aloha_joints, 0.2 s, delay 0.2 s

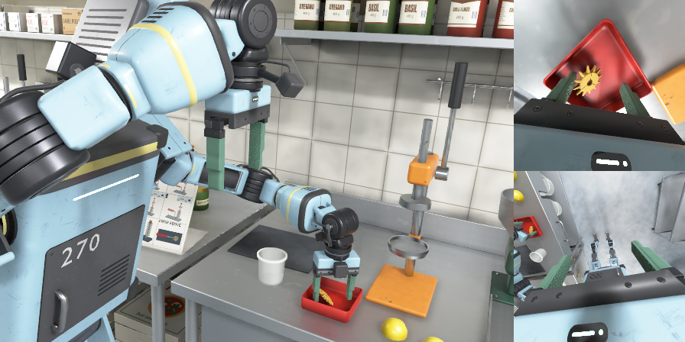R joints 136 13 -79 72 -63 115 -112, 429 -52 491, 0 0 -100, 0 -100 0, 110. L joints 62 58 -54 88 -111 88 -32, 476 427 29, 0 1 -100, 83 56 0, 80. Torso joints 491. Base. Camera 721 -609 684, -40 87 -29, 90 44 5
[1.079, 1.019, -0.937, 1.543, -1.935, 1.544, -0.561, 0.72, 2.375, 0.219, -1.376, 1.249, -1.104, 2.010, -1.948, 1.00, 0.491, 0.000, 0.000, 0.000]

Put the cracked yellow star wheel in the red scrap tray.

[1.104, 1.032, -0.926, 1.569, -1.917, 1.583, -0.552, 0.72, 2.375, 0.219, -1.376, 1.249, -1.104, 2.010, -1.948, 1.00, 0.491, 0.000, 0.000, 0.000]
